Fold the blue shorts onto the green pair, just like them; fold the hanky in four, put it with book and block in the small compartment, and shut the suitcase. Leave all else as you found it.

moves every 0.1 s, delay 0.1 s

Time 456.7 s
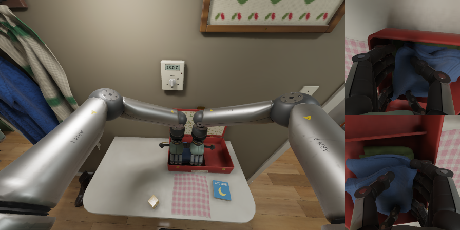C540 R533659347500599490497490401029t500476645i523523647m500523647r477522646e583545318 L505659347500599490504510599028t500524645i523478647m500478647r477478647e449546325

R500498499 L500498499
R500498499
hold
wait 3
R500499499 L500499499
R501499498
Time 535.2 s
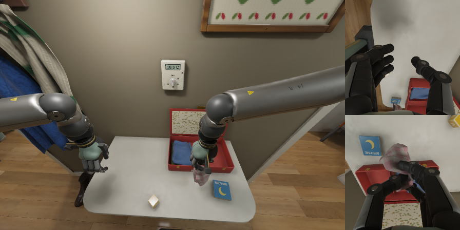C539 R531617318501600500400501503000t500501640i523501644m500517650r477500644e597515306 L422619318500600500503500600034t500526645i523475647m500475647r477475646e366532276

hold
hold
hold
hold
hold
hold
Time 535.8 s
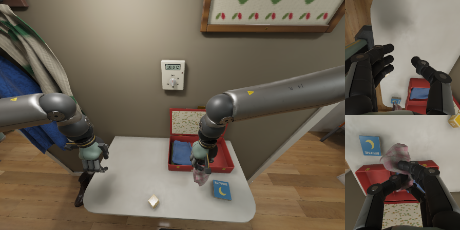C539 R531617318501600500400501503000t500501640i523501644m500517650r477500644e597515306 L422619318500600500503500600034t500526645i523475647m500475647r477475646e366532276

hold
Lt500504501i500493501m500496501r500493502
Lt500518505i500475503m500482504r500476504
Lt500533504i500444496m500465503r500448498
Lt500543499i500436484m500459499r500440487
Lt500532496i500456484m500468496r500454483
Lt500519496m500483496r500476487
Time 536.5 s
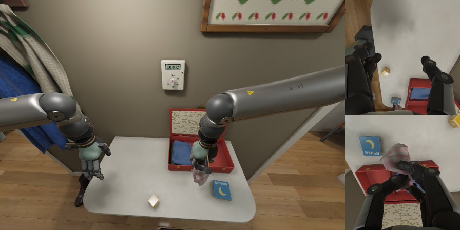C539 R531617318501600500400501503000t500501640i523501644m500517650r477500644e597515306 L422619318500600500503500600093t500554650i523425646m500443651r477428647e366532276

Lt500510497i500490493r500487491
Lt500506498i500492494r500493495
Lt500503499i500493494r500493495
R501499499500501500500 L503499499500500498500t500499500i500496497m500503501
R500498499500502500500 L506500499500500496500t500501499i500498498m500500499
